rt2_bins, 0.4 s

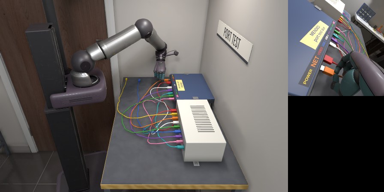R 540 165 49, 2 -8 -100, -39 -92 7, 0, tips 17 38 106, 19 52 108, 7 45 63, -10 43 56, -22 42 51. Base. Camera 104 -1018 710, 21 82 -52, 97 -26 -1

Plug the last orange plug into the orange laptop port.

0 134 128 128 128 128 128 255 130 139 118 130 118 118 128 128 129 128 128 129 128 128 128 128 128 128
